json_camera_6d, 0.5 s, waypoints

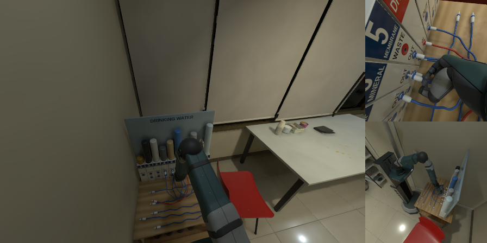R -79 437 975, -70 24 67, 66 56 50, 0, tips 18 35 107, 19 50 108, 7 45 63. Camera 1775, 0 -84 -54
{"arm": {"position": [-0.079, 0.437, 0.975], "rotation": [0.253, -0.794, 0.553, 0.663, 0.559, 0.498], "gripper": 0.000, "thumb": [0.018, 0.035, 0.107], "index": [0.019, 0.050, 0.108], "middle": [0.007, 0.045, 0.063]}}

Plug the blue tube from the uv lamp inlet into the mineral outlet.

{"arm": {"position": [-0.082, 0.431, 0.983], "rotation": [0.240, -0.796, 0.555, 0.665, 0.552, 0.503], "gripper": 0.000, "thumb": [0.019, 0.045, 0.102], "index": [0.021, 0.041, 0.102], "middle": [0.007, 0.045, 0.063]}}
